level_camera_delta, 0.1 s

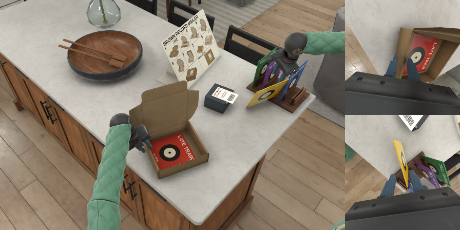R 473 882 1069, -4 97 25, -38 -25 89, 38. L -114 1063 803, 39 91 16, 84 -42 35, 26. Base. Camera 2049, 0 73 68, 100 0 0

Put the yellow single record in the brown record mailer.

R506523499511495500500 L500501501500500500500 B500500500
